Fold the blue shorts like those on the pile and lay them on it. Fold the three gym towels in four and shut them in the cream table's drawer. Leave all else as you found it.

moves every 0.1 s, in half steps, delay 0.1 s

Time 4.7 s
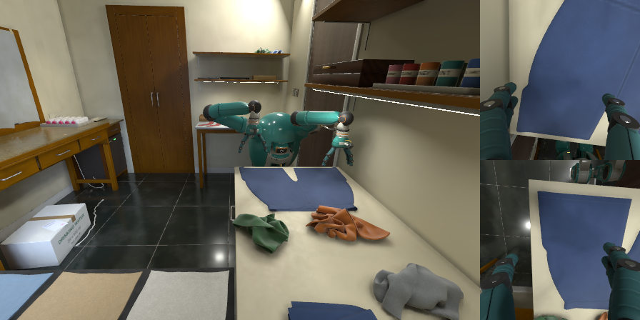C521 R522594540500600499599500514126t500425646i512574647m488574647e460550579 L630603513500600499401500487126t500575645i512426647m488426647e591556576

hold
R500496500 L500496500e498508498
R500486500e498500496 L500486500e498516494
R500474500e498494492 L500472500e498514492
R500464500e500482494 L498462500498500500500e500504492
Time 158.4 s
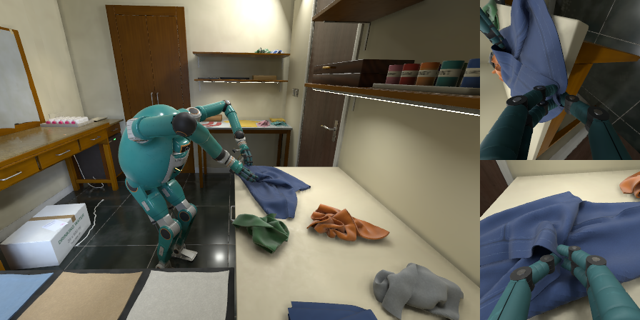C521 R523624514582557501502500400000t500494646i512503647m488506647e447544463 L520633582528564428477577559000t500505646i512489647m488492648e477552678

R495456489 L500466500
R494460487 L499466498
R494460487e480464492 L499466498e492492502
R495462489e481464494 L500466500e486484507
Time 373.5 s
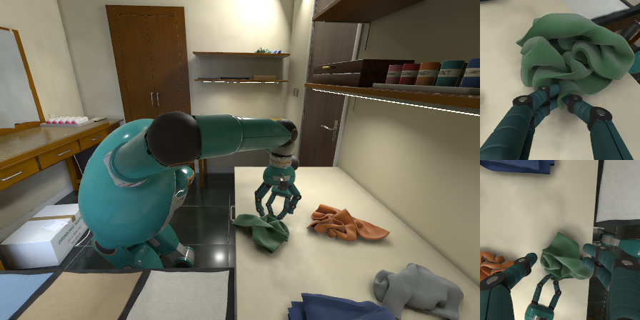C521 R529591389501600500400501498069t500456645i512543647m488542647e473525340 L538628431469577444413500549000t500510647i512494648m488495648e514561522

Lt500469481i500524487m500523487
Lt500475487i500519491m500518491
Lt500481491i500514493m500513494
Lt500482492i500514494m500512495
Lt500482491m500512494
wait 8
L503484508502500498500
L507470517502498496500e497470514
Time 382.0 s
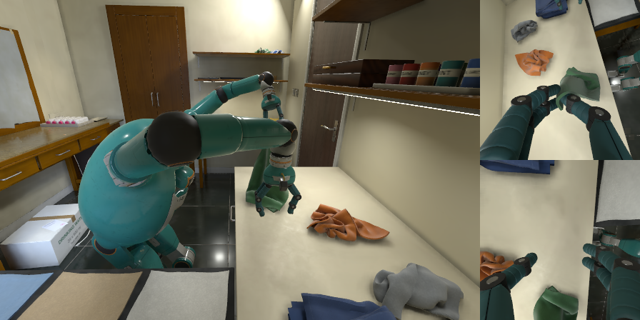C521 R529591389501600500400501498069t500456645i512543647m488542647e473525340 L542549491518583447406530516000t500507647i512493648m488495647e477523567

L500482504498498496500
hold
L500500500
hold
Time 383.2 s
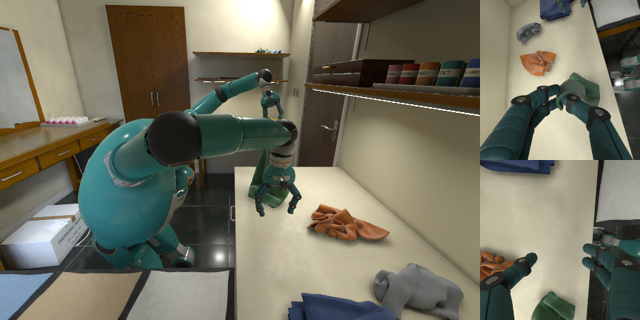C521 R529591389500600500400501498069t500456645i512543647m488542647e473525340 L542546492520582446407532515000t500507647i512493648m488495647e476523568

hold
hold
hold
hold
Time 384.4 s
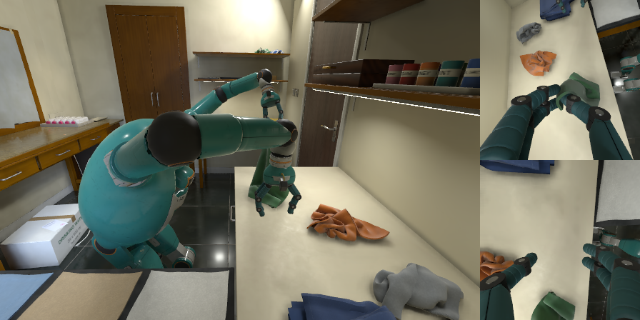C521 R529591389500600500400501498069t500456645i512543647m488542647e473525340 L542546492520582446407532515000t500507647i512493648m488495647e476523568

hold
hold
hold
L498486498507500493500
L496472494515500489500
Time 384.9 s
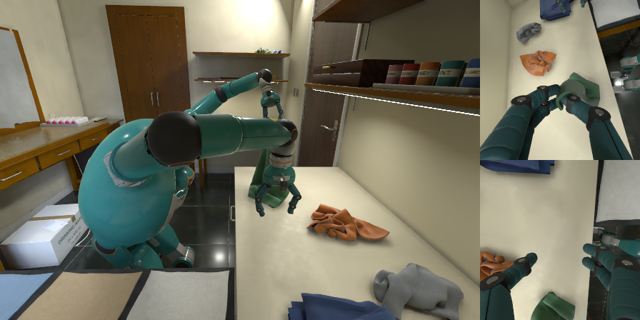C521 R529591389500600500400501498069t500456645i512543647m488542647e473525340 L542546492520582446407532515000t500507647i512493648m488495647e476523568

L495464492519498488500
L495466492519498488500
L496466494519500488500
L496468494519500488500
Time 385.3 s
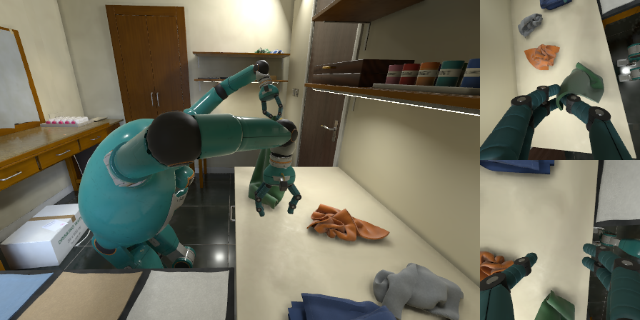C521 R529591389500600500400500498069t500456645i512543647m488542647e473525340 L541538491529586459410539519000t500507647i512493648m488495647e476518565

L495468492519500486500e510488481
L493468493519498486500e514492481
L496468494519498488500e512486479
L496466494519500488500e510484477
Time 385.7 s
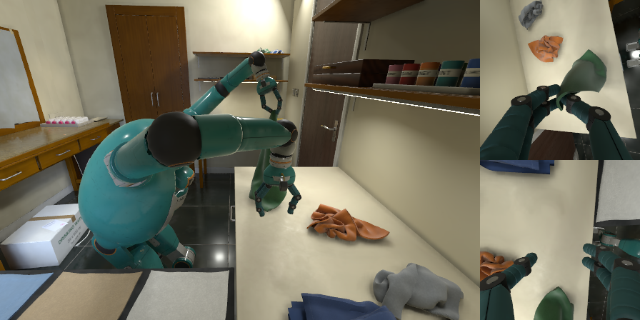C521 R529591389500600500400500498069t500456645i512543647m488542647e473525340 L540532490537588471414544524000t500507647i512493648m488495647e478515561

L495470492519504490500e514488475
L495474490519508492500
L495472490519510490500
L495472490521510490500
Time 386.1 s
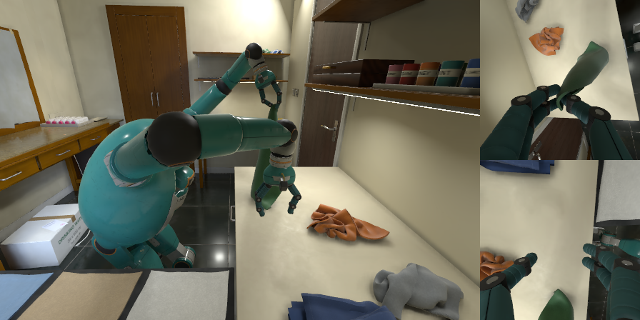C521 R529591389500600500400500498069t500456645i512543647m488542647e473525340 L539525489543589483418547534000t500507647i512493648m488495647e481512555

L495472490521510492500
L497472490519510492500t500481491i500515493m500514494
L497474490519510490500t500478488i500518491m500516492
L495474490521510490500t500475486i500520490m500518491
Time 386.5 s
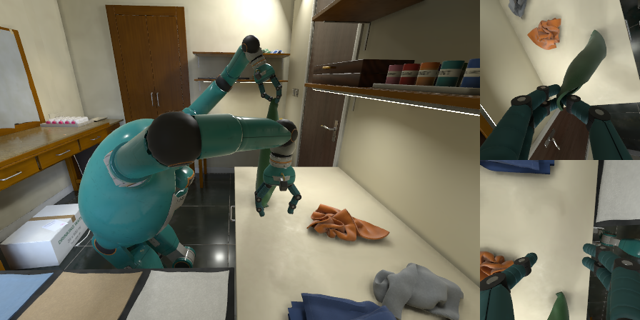C521 R529591389501600500400501498069t500456645i512543647m488542647e473525340 L539520487548588491424546545000t500507647i512493648m488495647e482508549

L495474492521510490500t500473484i500522489m500520490
L495474490519510492500t500471482i500524487m500522488
L497474490519510492500t500469479i500526485m500524486
L497476492519508492500
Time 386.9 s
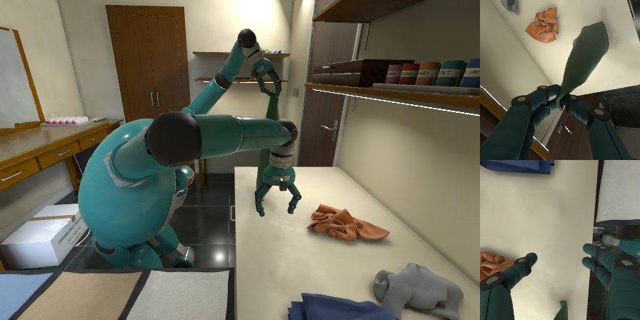C521 R529591389500600500400500498069t500456645i512543647m488542647e473525340 L538513485554584502432543559000t500507647i512493648m488496647e482504544

L498484496512504495500i500525486
L498494498504502498500t500469480
Lm500523487
hold
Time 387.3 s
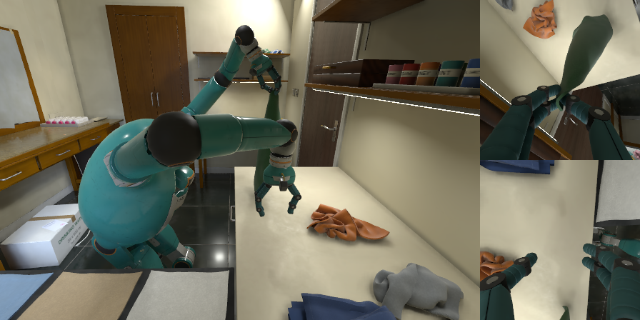C521 R529591389500600500400500498069t500456645i512543647m488542647e473525340 L537511484557582506435540564000t500506646i512494647m488496647e481501541

hold
hold
hold
hold
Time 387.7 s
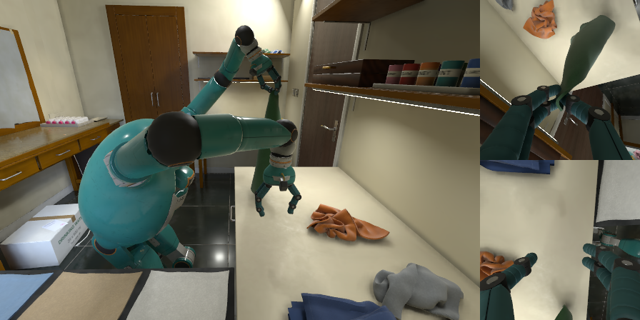C521 R529591389500600500400500498069t500456645i512543647m488542647e473525340 L537511484557582506435540564000t500506646i512494647m488496647e481502541

hold
hold
hold
hold
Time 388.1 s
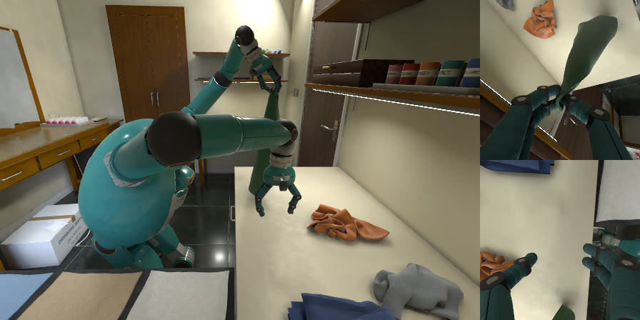C521 R529591389500600500400501498069t500456645i512543647m488542647e473525340 L537511484557582506435540564000t500506646i512494647m488496647e481502541

hold
hold
hold
hold
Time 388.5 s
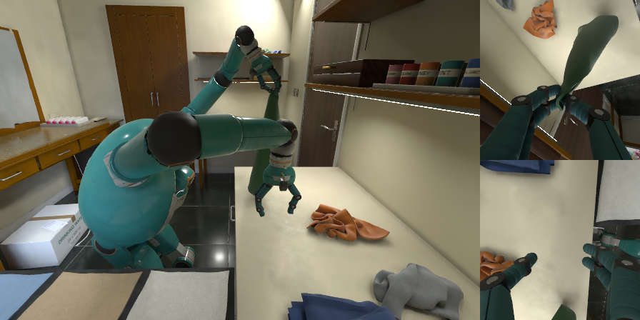C521 R529591389500600500400501498069t500456645i512543647m488542647e473525340 L537511484557582506435540564000t500506646i512494647m488496647e481502541

hold
hold
hold
hold
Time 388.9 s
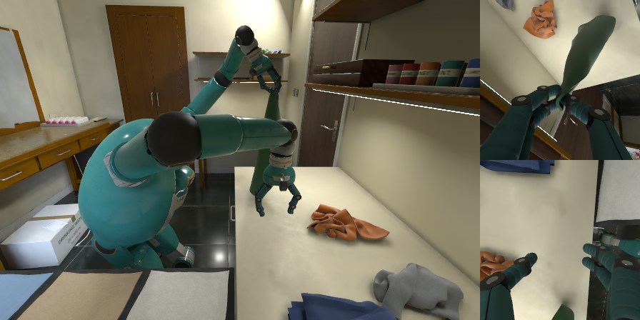C521 R529591389501600500400501498069t500456645i512543647m488542647e473525340 L537511484557582506435540564000t500506646i512494647m488496647e481502541

hold
hold
hold
hold
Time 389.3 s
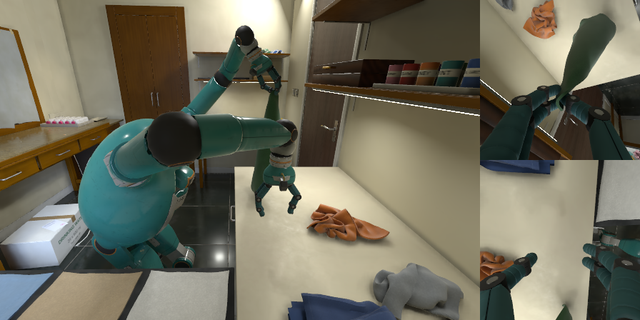C521 R529591389500600500400501498069t500456645i512543647m488542647e473525340 L537511484557582506435540564000t500506646i512494647m488496647e481502541

hold
hold
hold
hold
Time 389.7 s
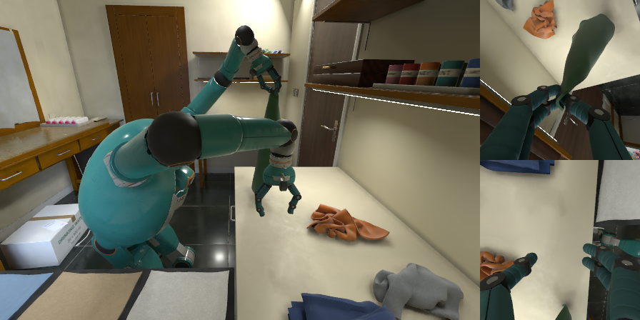C521 R529591389500600500400500498069t500456645i512543647m488542647e473525340 L537511484557582506435540564000t500506646i512494647m488496647e481502541

hold
hold
hold
hold
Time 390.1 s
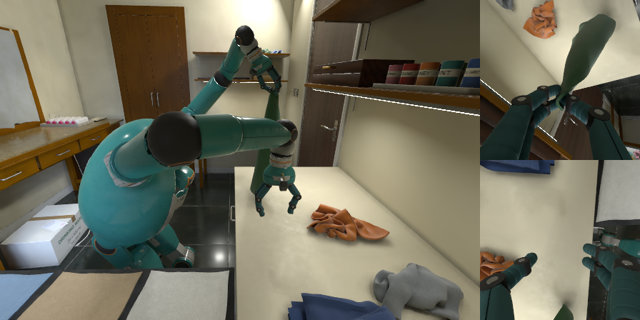C521 R529591389500600500400500498069t500456645i512543647m488542647e473525340 L537511484557582506435540564000t500506646i512494647m488496647e481502541

hold
hold
hold
hold
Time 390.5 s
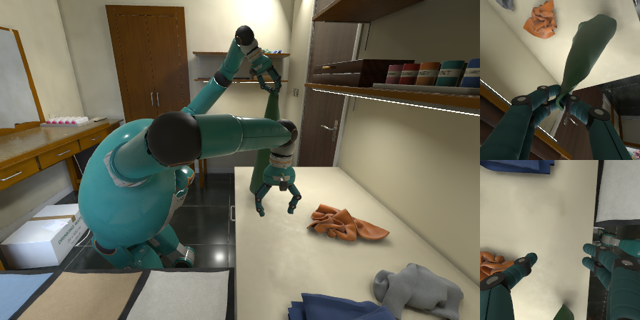C521 R529591389500600500400500498069t500456645i512543647m488542647e473525340 L537511484557582506435540564000t500506646i512494647m488496647e481502541

hold
hold
hold
hold
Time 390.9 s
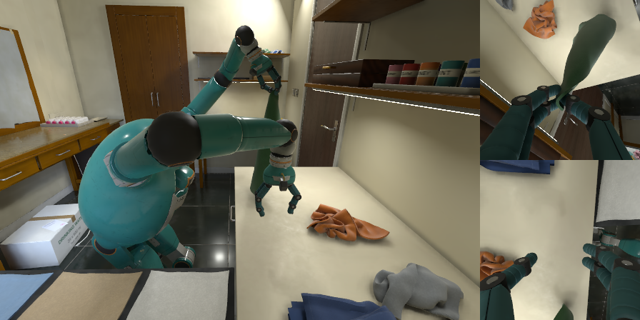C521 R529591389500600500400501498069t500456645i512543647m488542647e473525340 L537511484557582506435540564000t500506646i512494647m488496647e481502541

hold
hold
hold
hold
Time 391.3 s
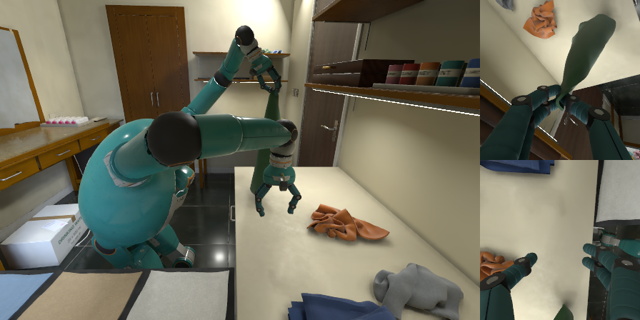C521 R529591389500600500400501498069t500456645i512543647m488542647e473525340 L537511484557582506435540564000t500506646i512494647m488496647e481502541

hold
hold
hold
hold
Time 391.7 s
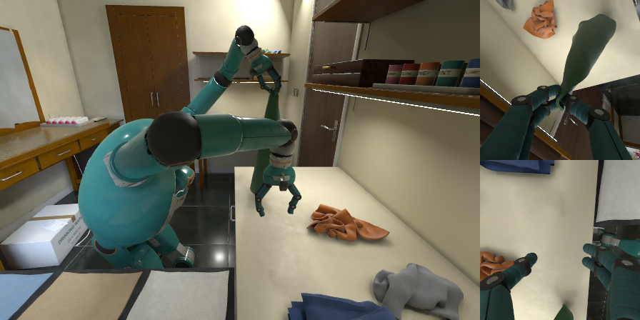C521 R529591389500600500400501498069t500456645i512543647m488542647e473525340 L537511484557582506435540564000t500506646i512494647m488496647e481502541

hold
hold
hold
hold
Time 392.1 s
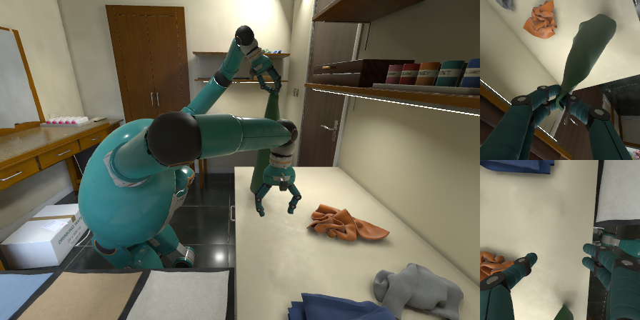C521 R529591389500600500400501498069t500456645i512543647m488542647e473525340 L537511484557582506435540564000t500506646i512494647m488496647e481502541

hold
hold
hold
hold
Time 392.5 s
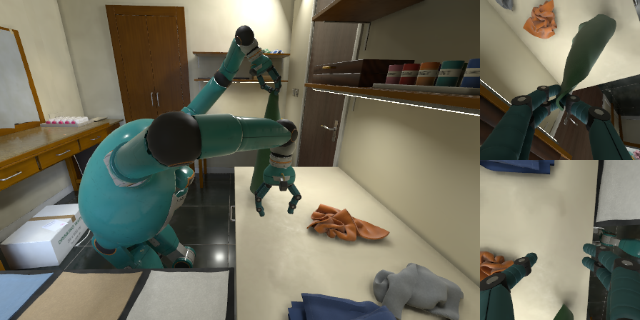C521 R529591389500600500400500498069t500456645i512543647m488542647e473525340 L537511484557582506435540564000t500506646i512494647m488496647e481502541

hold
hold
hold
hold
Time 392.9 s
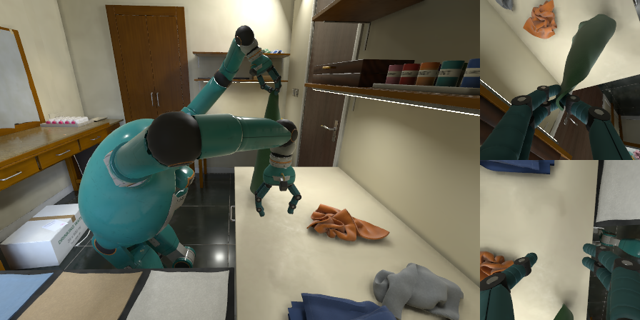C521 R529591389500600500400501498069t500456645i512543647m488542647e473525340 L537511484557582506435540564000t500506646i512494647m488496647e481502541

hold
hold
hold
L500498500504510500500
L500496500508520499500
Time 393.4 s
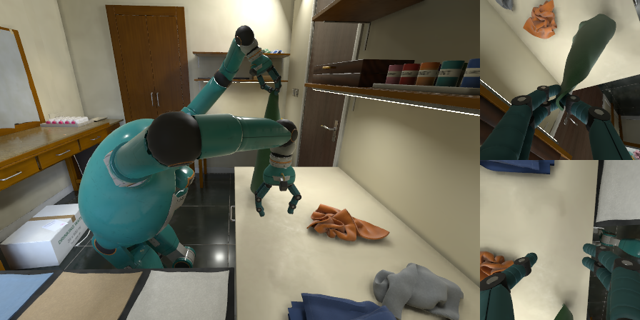C521 R529591389500600500400501498069t500456645i512543647m488542647e473525340 L537511484557582506435540564000t500506646i512494647m488496647e481502541

L500494500512522499500
L500494502512522499500e495498506
L500496500512522499500
L498496500512524499500
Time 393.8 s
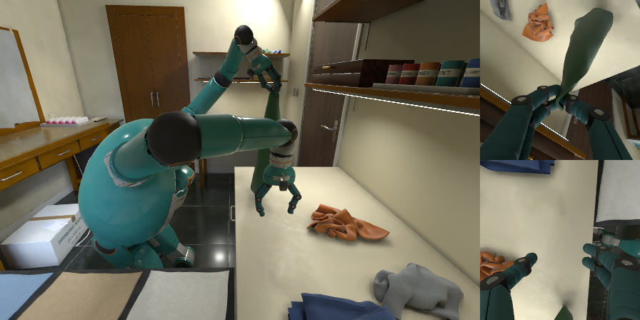C521 R529591389501600500400501498069t500456645i512543647m488542647e473525340 L537510484558581504446535577000t500506646i512494647m488496647e481502542

L500496500512524499500
L500494500510522499500
L500494500510522499500
L500494500512522499500
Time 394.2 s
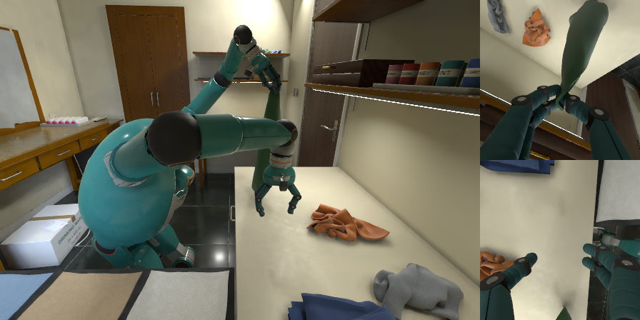C521 R529591389500600500400500498069t500456645i512543647m488542647e473525340 L537509484560580501461529587000t500506646i512494647m488496647e481502543

L500496502512522499500
L500496500512522501500
L500494500512524501500
L500494500512524499500
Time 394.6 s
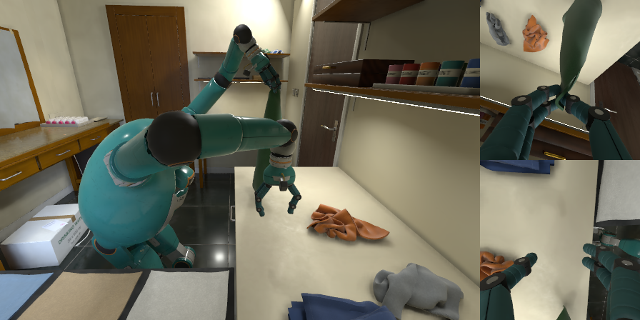C521 R529591389500600500400500498069t500456645i512543647m488542647e473524340 L537508484560580498476520595000t500506646i512494647m488496647e481503544

L500498502512522497500e495500506
L500500500512522499500
L498500500514522499500
L500498500514524499500
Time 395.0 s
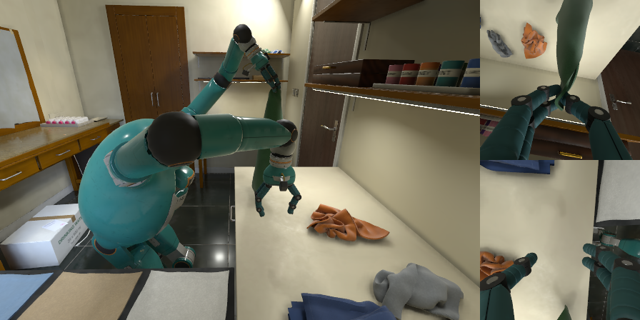C521 R529591389500600500400500498069t500456645i512543647m488542647e473525340 L537507484560580495491513599000t500506646i512494647m488496647e480503545

L500500500514524499500
L500500500512522497500
L500500500512522497500
L500500500514522499500
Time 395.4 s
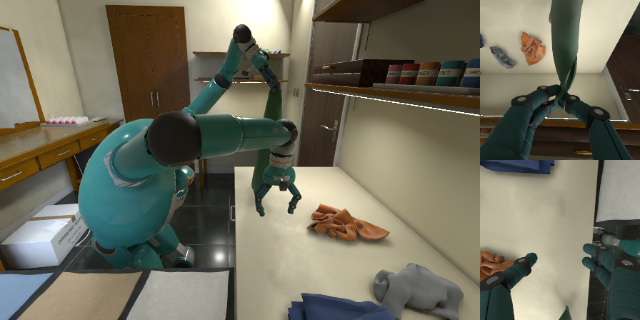C521 R529591389501600500400501498069t500456645i512543647m488542647e473525340 L537507484560579493511501599000t500506646i512494647m488496647e481504546

L500500500514524499500
L500500500514524499500
L500500502514522499500
L500500502514522497500e496498504
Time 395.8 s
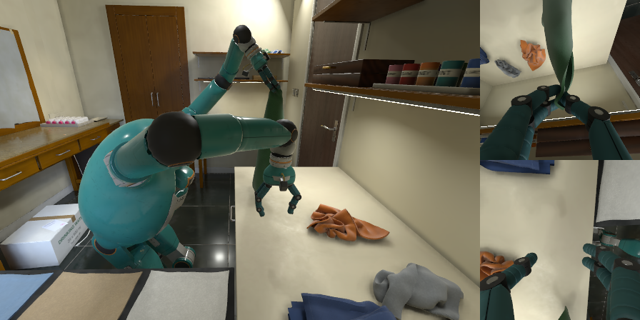C521 R529591389501600500400501498069t500456645i512543647m488542647e473525340 L537507484560579490528490596000t500506646i512494647m488496647e481505547

L500500500514524497500
L498498500514524499500
L500500500514522499500
L500500500514522499500
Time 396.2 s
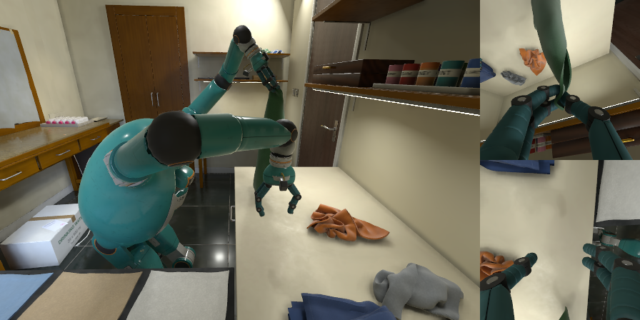C521 R529591389501600500400501498069t500456645i512543647m488542647e473524340 L537507484560579488544480588000t500506646i512494647m488496647e481505548

L500500500512522499500
L500500500512524499500
L500500500514524499500
L500500500514522497500
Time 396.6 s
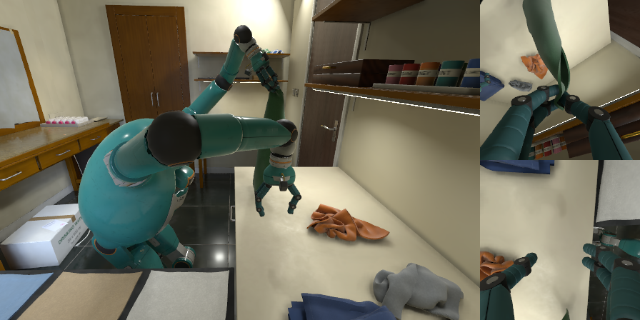C521 R529591389500600500400500498069t500456645i512543647m488542647e473524340 L537507484559580487556472578000t500505646i512494647m488496647e482506548

L500500500514522497500
L500500500516524497500
L500502500516524497500
L500502500514522497500e496500504
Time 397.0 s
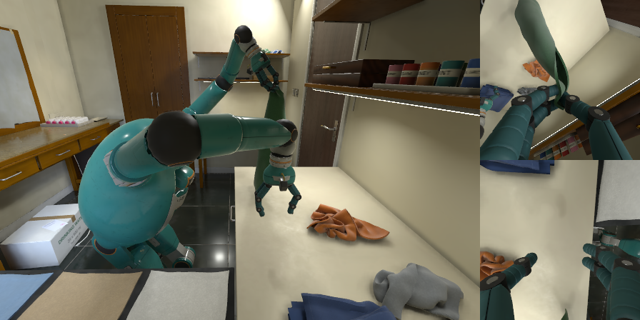C521 R529591389501600500400501498069t500456645i512543647m488542647e473524340 L537507484558580485569462562000t500505646i512494647m488496647e482507548

L500500500514522495500
L500500500514524495500
L500502500516524497500
L500500502516522497500
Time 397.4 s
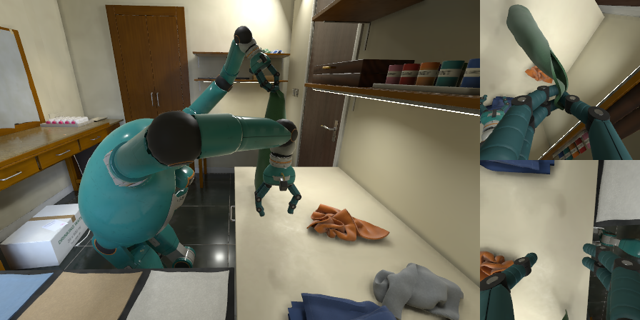C521 R529591389501600500400501498069t500456645i512543647m488542647e473524340 L537507484559579484575454547000t500505646i512494647m488496647e482507549

L500500500514522495500
L500500500514524495500
L500500500516524497500
L500502500516522497500
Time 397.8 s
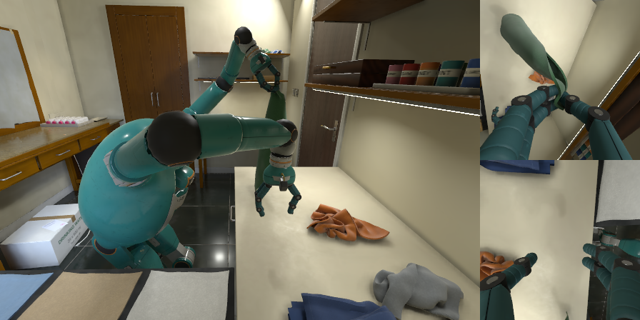C521 R529591389500600500400501498069t500456645i512543647m488542647e473524340 L537508484558579482581446525000t500505646i512494647m488496647e482508550

L500502500514522497500
L500502500514524497500
L500500500514524497500
L500500500516522495500e496498502
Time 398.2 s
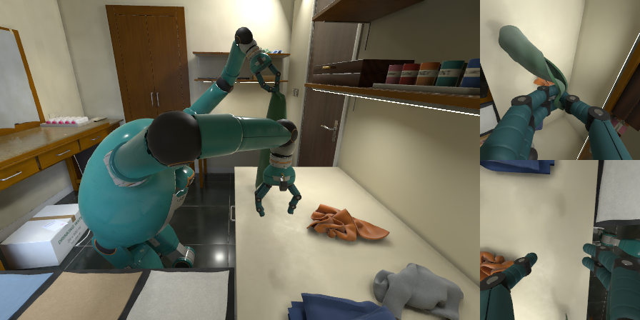C521 R529591389500600500400500498069t500456645i512543647m488542647e473524340 L537508484557580481582442505000t500505646i512494647m488496647e483509550

L500502500516522495500
L498502500514522497500
L500510500510516499500
L500518500506508502500
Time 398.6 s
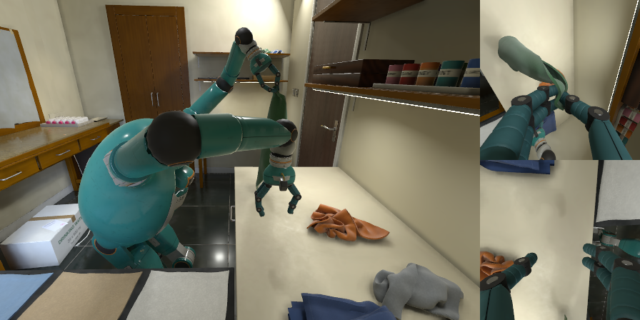C521 R529591389501600500400501498069t500456645i512543647m488542647e473524340 L537508484557580481579440485000t500505646i512494647m488496647e483509550

L500522500504504504500
L500522500502504504500
L500522500502504502500
L500522500504504502500
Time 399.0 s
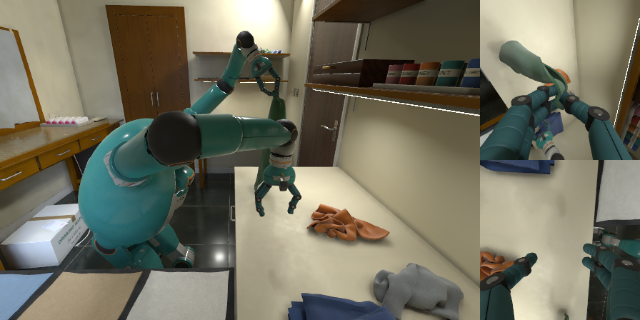C521 R529591389500600500400500498069t500456645i512543647m488542647e473524340 L537513484555581481579442479000t500505646i512494647m488496647e483511551

L500524500504504504500
L500522500504504504500
L500522500504504504500
L500520500
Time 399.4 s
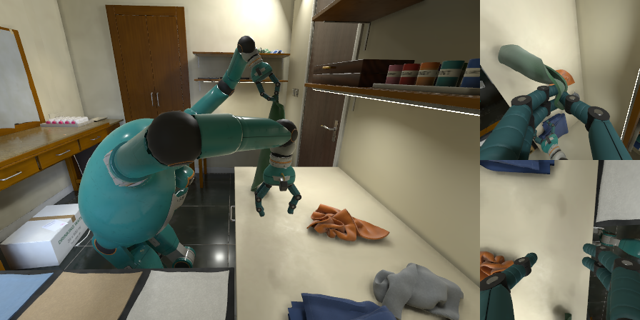C521 R529591389500600500400500498069t500456645i512543647m488542647e473524340 L537518484553583482579444475000t500505646i512494647m488496647e484513552

L500514500502502502500
hold
hold
hold
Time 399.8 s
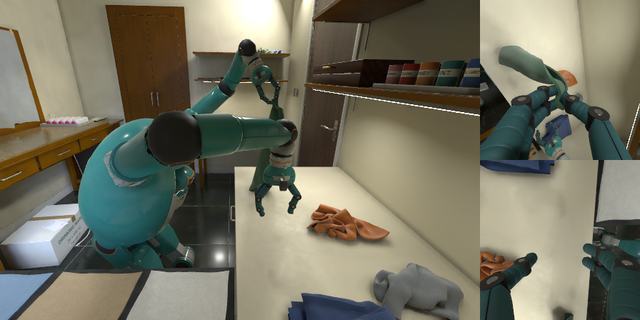C521 R529591389500600500400500498069t500456645i512543647m488542647e473524340 L537521485551584482580446473000t500505646i512494647m488496647e485514553

hold
hold
hold
hold
